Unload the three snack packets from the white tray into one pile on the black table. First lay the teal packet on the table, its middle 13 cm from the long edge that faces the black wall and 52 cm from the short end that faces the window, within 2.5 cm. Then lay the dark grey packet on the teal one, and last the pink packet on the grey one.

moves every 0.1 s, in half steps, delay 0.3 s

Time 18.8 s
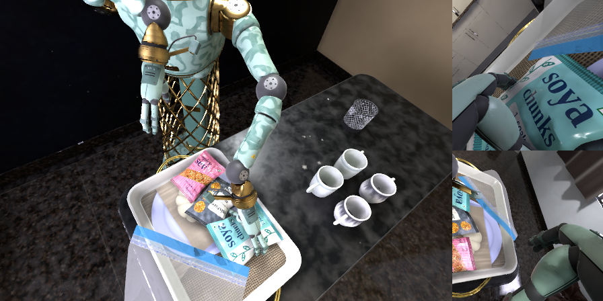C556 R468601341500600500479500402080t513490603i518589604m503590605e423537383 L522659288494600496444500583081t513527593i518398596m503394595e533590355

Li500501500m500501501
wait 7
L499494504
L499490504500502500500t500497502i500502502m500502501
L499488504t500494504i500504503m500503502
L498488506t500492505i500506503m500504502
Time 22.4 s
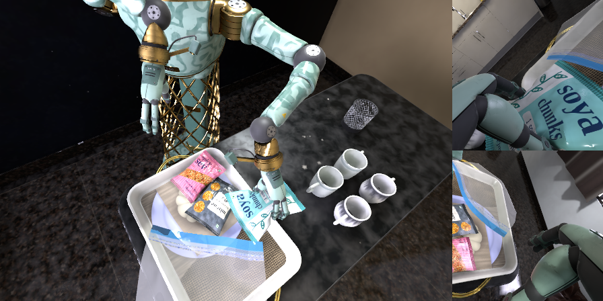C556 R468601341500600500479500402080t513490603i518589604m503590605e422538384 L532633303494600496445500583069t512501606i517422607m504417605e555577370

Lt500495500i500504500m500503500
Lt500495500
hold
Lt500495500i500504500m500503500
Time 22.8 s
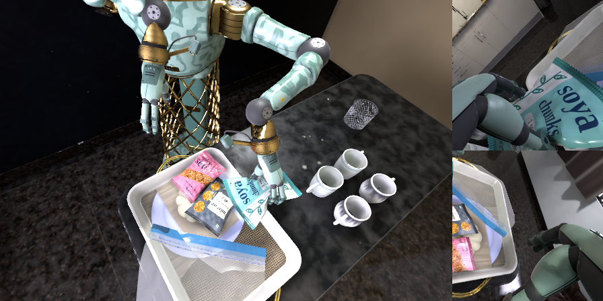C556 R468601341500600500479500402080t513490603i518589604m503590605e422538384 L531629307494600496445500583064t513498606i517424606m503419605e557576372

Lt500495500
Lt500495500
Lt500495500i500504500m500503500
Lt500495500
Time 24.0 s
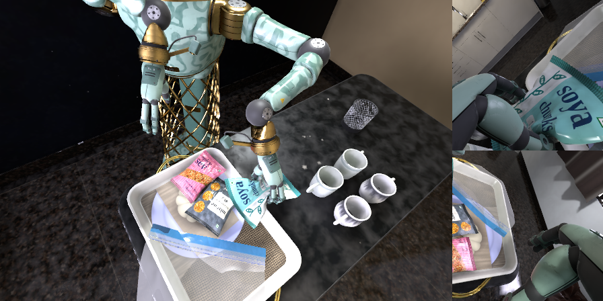C556 R468601341500600500479500402080t513490603i518589604m503590605e422538384 L531629307494600496445500583054t513493606i517428606m504424605e556576372

Lt500495499i500504499
Li500504500m500504500
Lt500497499m500504500
hold
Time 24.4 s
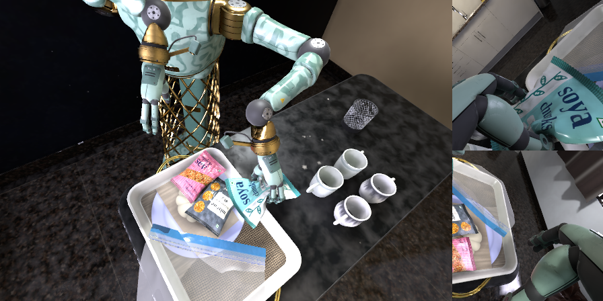C556 R468601341500600500479500402080t513490603i518589604m503590605e422538384 L531629307494600496445500583051t513492605i517431605m504426605e556576372

Lt500499500m500503500
Lm499503500
hold
Lt500498500
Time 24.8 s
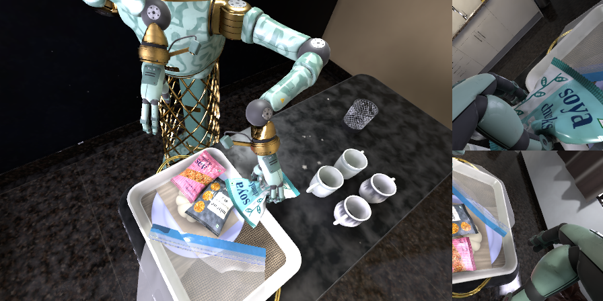C556 R468601341500600500479500402080t513490603i518589604m503590605e422538384 L531629307494600496445500583049t513492604i517432606m504428605e556576372

hold
Lt500498500i500501500
Lm500501500
hold
Lt500498500
hold
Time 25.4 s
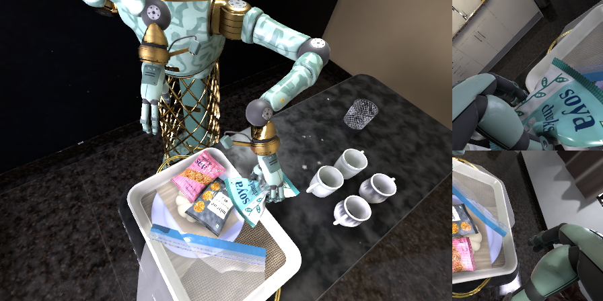C556 R468601341500600500479500402080t513490603i518589604m503590605e422538384 L531629307494600496445500583050t513494605i517432606m503430605e556576372

hold
hold
hold
hold
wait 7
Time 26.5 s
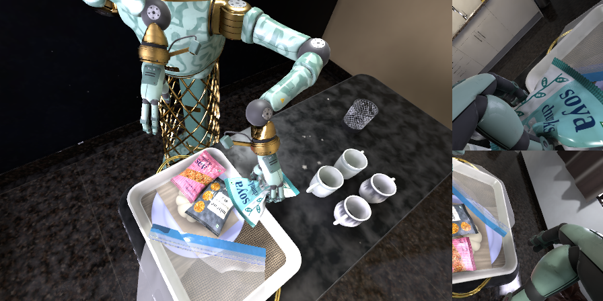C556 R468601341500600500479500402080t513490603i518589604m503590605e422538384 L531629307494600496445500583051t513494605i517432606m503430605e556576372

hold
hold
hold
hold
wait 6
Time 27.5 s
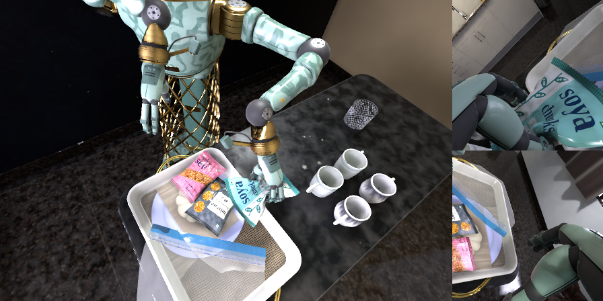C556 R468601341500600500479500402080t513490603i518589604m503590605e422538384 L531629307494600496445500583051t513494605i517432606m503430605e556576372

hold
hold
hold
hold
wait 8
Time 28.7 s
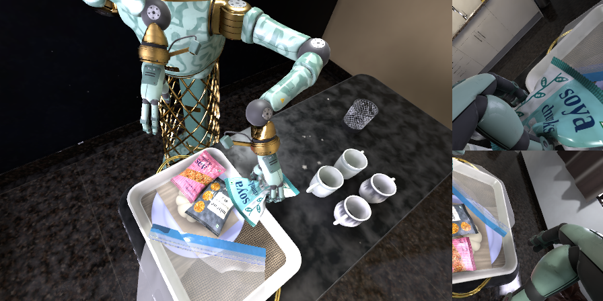C556 R468601341500600500479500402080t513490603i518589604m503590605e422538384 L531629307494600496445500583051t513494605i517432606m503430605e556576372

hold
hold
hold
hold
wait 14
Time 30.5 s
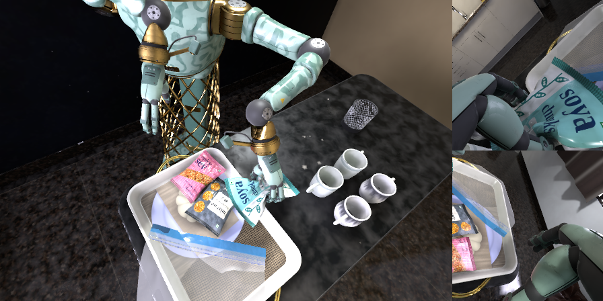C556 R468601341500600500479500402080t513490603i518589604m503590605e422538384 L531629307494600496445500583051t513494605i517432606m503430605e556576372

hold
hold
hold
hold
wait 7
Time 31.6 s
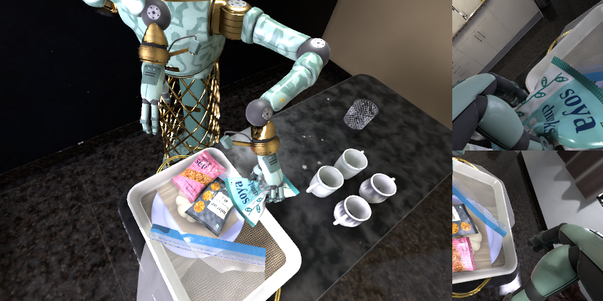C556 R468601341500600500479500402080t513490603i518589604m503590605e422538384 L531629307494600496445500583051t513494605i517432606m503430605e556576372

hold
hold
hold
hold
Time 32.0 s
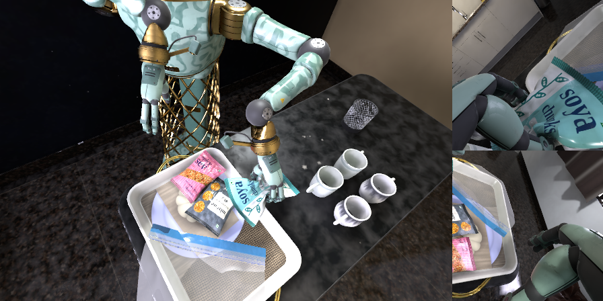C556 R468601341500600500479500402080t513490603i518589604m503590605e422538384 L531629307494600496445500583051t513494605i517432606m503430605e556576372

hold
hold
hold
hold
hold
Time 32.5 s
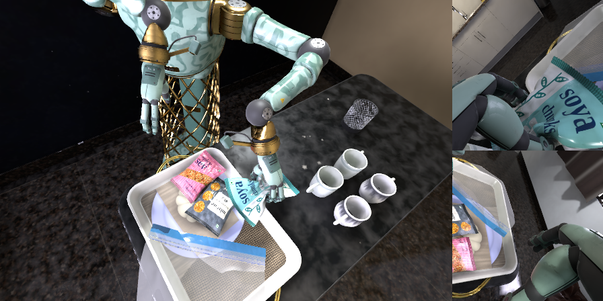C556 R468601341500600500479500402080t513490603i518589604m503590605e422538384 L531629307494600496445500583051t513494605i517432606m503430605e556576372

hold
hold
hold
hold
hold
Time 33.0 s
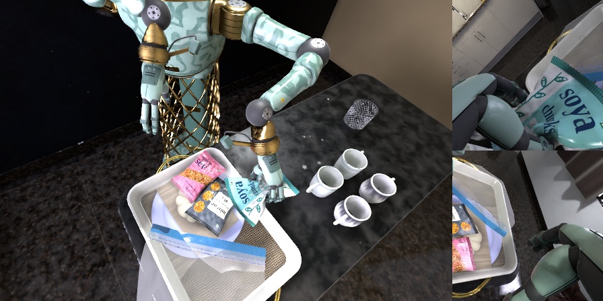C556 R468601341500600500479500402080t513490603i518589604m503590605e422538384 L531629307494600496445500583051t513494605i517432606m503430605e556576372

hold
hold
hold
hold
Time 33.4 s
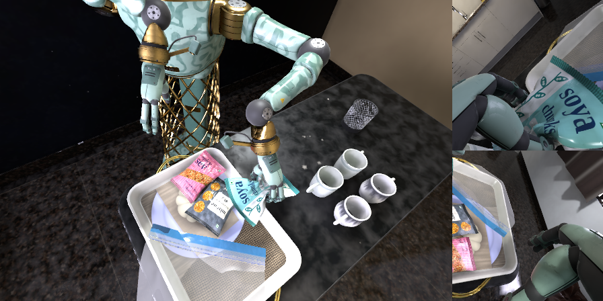C556 R468601341500600500479500402080t513490603i518589604m503590605e422538384 L531629307494600496445500583051t513494605i517432606m503430605e556576372

hold
hold
hold
hold
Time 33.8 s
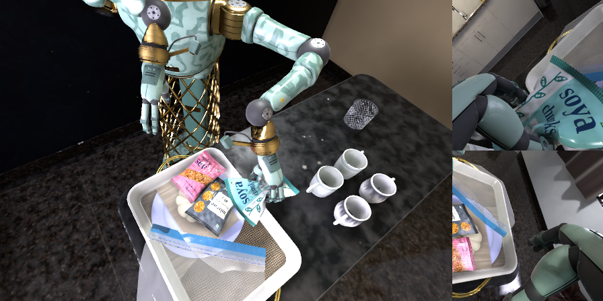C556 R468601341500600500479500402080t513490603i518589604m503590605e422538384 L531629307494600496445500583051t513494605i517432606m503430605e556576372

hold
hold
hold
hold
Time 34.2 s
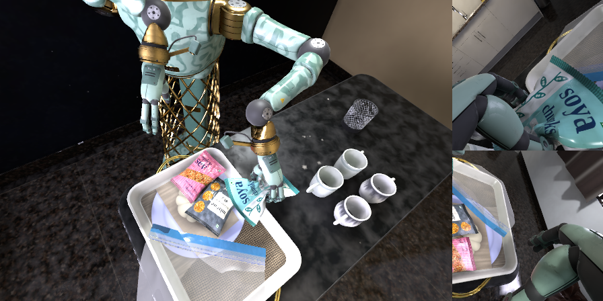C556 R468601341500600500479500402080t513490603i518589604m503590605e422538384 L531629307494600496445500583051t513494605i517432606m503430605e556576372

hold
hold
hold
hold
hold
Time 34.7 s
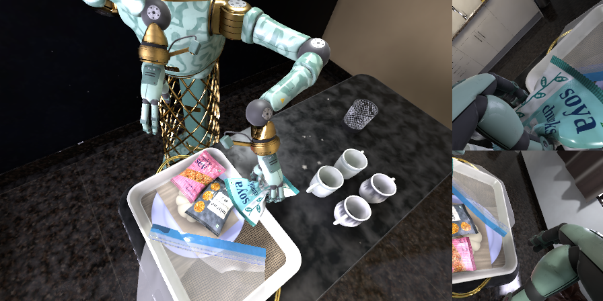C556 R468601341500600500479500402080t513490603i518589604m503590605e422538384 L531629307494600496445500583051t513494605i517432606m503430605e556576372

hold
hold
hold
hold
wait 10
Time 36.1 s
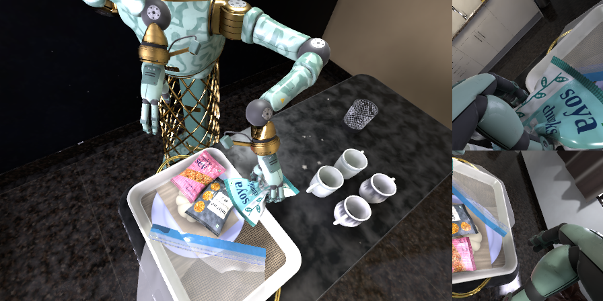C556 R468601341500600500479500402080t513490603i518589604m503590605e422538384 L531629307494600496445500583051t513494605i517432606m503430605e556576372

hold
hold
hold
hold
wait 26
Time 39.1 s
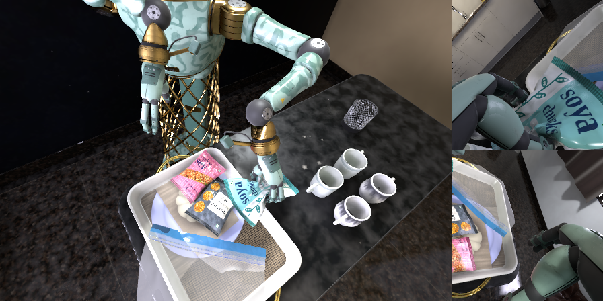C556 R468601341500600500479500402080t513490603i518589604m503590605e422538384 L531629307494600496445500583051t513494605i517432606m503430605e556576372

hold
hold
hold
hold
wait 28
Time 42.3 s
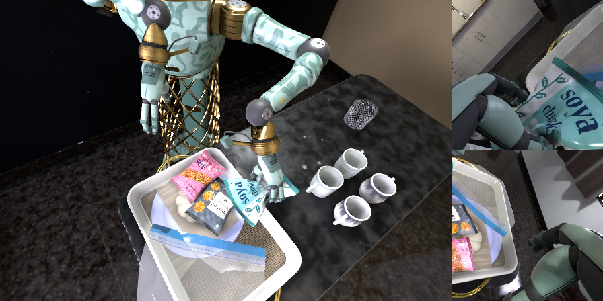C556 R468601341500600500479500402080t513490603i518589604m503590605e422538384 L531629307494600496445500583051t513494605i517432606m503430605e556576372

hold
hold
hold
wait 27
R475500505 L513496531500506500500
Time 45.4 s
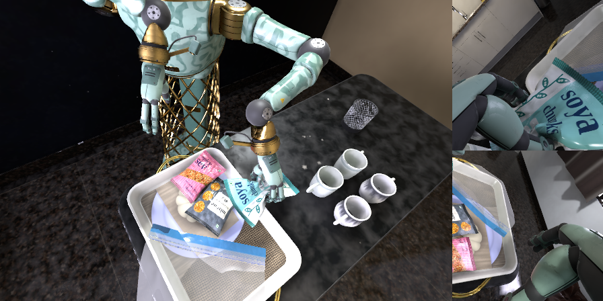C556 R468601341500600500479500402080t513490603i518589604m503590605e422538384 L531629307494600496445500583051t513494605i517432606m503430605e556576372

R450500508 L531494559499514502500
R437498510 L545492578497520503500
R436498509 L553490587499526504500
R434500508 L553492590499528504500
R435502506 L547494591499528504500e516504622
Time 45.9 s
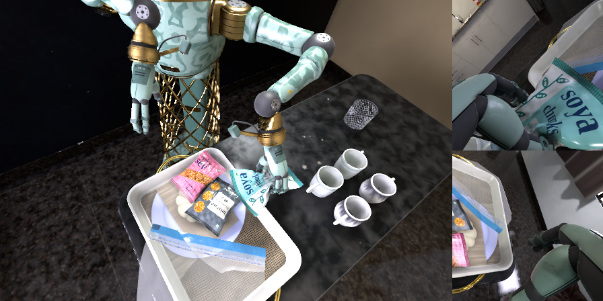C556 R459601342500600500479500402080t513490603i518589604m503590605e415536385 L537629317493600496453500588051t513494605i517432606m503430605e564577384

R435502506 L540498593500528503500e502496621
R434500505 L536508595500526503500
R434500508 L527530590500524503500
R434500508 L519550581500522503500
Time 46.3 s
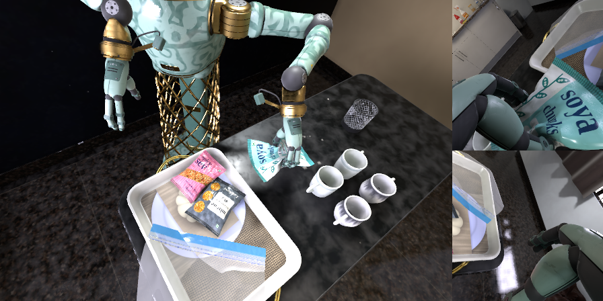C556 R445601343500600500479500402080t513490603i518589604m503590605e402536389 L548627337488599496472500596051t513494605i517432606m503430605e568578412

R435500506 L512568561500520503500
R437500505 L507580539500518503500
R438500506 L503576521502512501500
R439500504 L501564511
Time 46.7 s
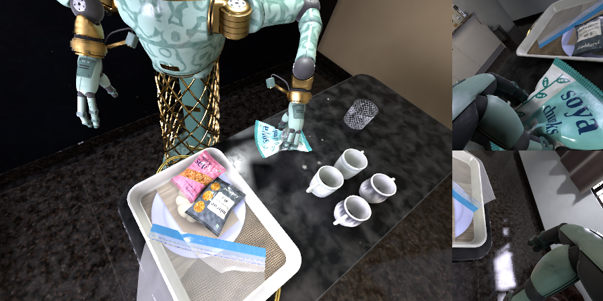C556 R431601344500600500479500402080t513490603i518589604m503590605e390538395 L552637354485599498489501599051t513494605i517432606m503430605e564576429

R448502506 L498548506
R460500508 L499532504
R476500507 L499516504
R492500504
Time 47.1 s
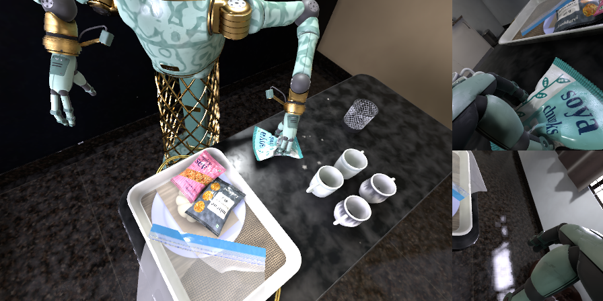C556 R419601345500600500479500402080t513490603i518589604m503590605e381542402 L553652357484599499494500600051t513494605i517432606m503430605e565580427

hold
hold
L499500502500502500500
L499500502
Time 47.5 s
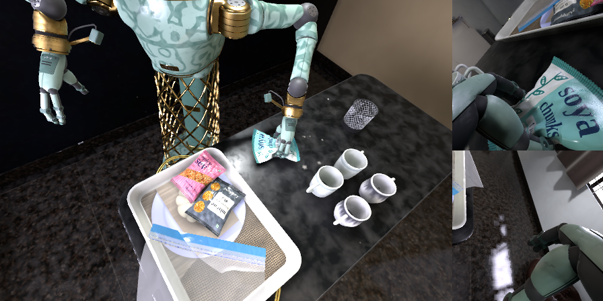C556 R416601346500600500479500402080t513490603i518589604m503590605e379542404 L553654357485599499494500600051t513494605i517432606m503429605e565581426

hold
hold
hold
R499500502
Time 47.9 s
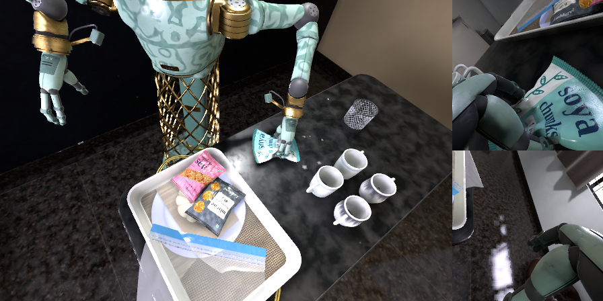C556 R416601345500600500479500402080t513490603i518589604m503590605e379542404 L553654357484599499495500600051t513494605i517432606m503429605e565581426

hold
hold
hold
hold
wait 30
